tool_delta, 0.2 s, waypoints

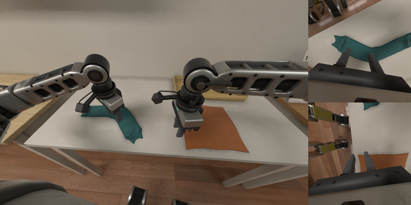R 85 321 197, -5 100 -3, -11 2 99, 28. L -164 333 276, -6 100 7, -76 -9 64, 54. Base. Camera 450, 0 69 72, 100 0 0

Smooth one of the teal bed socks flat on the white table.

R466488494499496512500 L488446510498499517500 B500500500
